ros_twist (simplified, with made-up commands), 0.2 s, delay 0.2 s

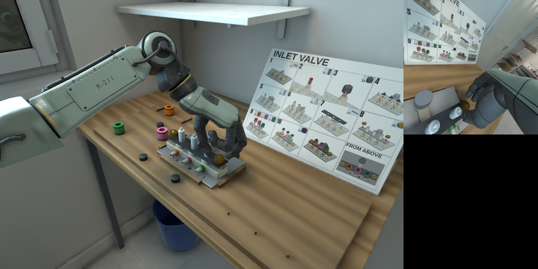R 316 -440 105, 0 -2 -100, -30 -95 2, 31, tips 20 31 148, 31 81 150, 8 81 150, -14 49 79. Base. Camera -176 -351 448, 85 -8 -52, -11 -99 -2

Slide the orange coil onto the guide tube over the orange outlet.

twist: {linear: {x: 0.181, y: 0.057, z: 0.063}, angular: {x: 0.03, y: -0.01, z: 0.15}}
gripper: {position: 0.044}
thumb: {thumb_x: 0.000, thumb_y: 0.000, thumb_z: 0.000}
index: {index_x: 0.000, index_y: 0.000, index_z: 0.000}
middle: {middle_x: 0.000, middle_y: 0.005, middle_z: 0.000}
ring: {ring_x: 0.000, ring_y: 0.000, ring_z: 0.000}
cmd_vel: {linear: {x: 0.000, y: 0.000}, angular: {z: 0.00}}
